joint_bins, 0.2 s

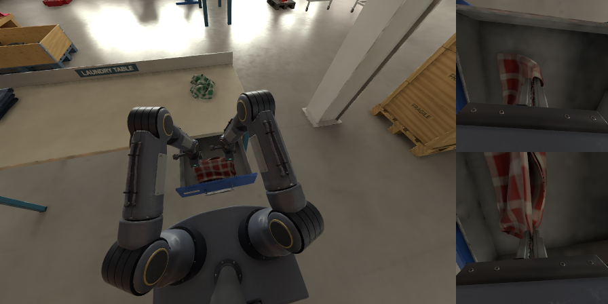R joints -16 69 -14 91 -25 19 -57, 508 -108 755, 11 0 -99, 99 0 11, 5. L joints -21 71 -17 90 -15 19 118, 509 84 755, 11 0 -99, 99 0 11, 4. Torso joints 570. Base. Head -12 57. Camera 42 -14 1570, 53 -11 -84, -20 -98 0

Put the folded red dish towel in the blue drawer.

131 141 127 110 127 128 128 11 132 140 127 112 129 126 126 10 128 128 128 128 128 128
